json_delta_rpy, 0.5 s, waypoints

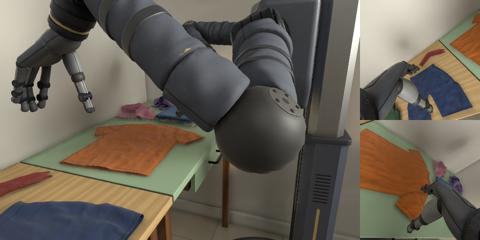R 331 -83 901, -1 2 -100, 94 -33 -2, 96, tips 15 -12 123, 21 106 124, 4 106 125, -13 107 122, -28 104 102. L 394 466 1090, 0 0 -100, -100 0 0, 96, tips 15 12 123, 21 -106 124, 4 -106 125, -13 -107 122, -28 -104 102. Base. Camera 35 823 1201, 33 -89 -31, -94 -34 -4

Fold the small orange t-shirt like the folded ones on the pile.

{"right": {"position": {"x": -0.4, "y": -9.6, "z": 1.2}, "rotation": {"roll": -1.2, "pitch": -0.6, "yaw": -2.1}, "thumb": {"thumb_x": -0.1, "thumb_y": 0.1, "thumb_z": 0.0}, "index": {"index_x": 0.0, "index_y": -0.1, "index_z": 0.0}, "ring": {"ring_x": 0.0, "ring_y": -0.1, "ring_z": 0.0}, "little": {"little_x": 0.0, "little_y": -0.1, "little_z": 0.0}}, "left": {"position": {"x": 21.4, "y": -104.4, "z": -128.8}, "rotation": {"roll": 0.4, "pitch": 7.4, "yaw": 7.1}}}
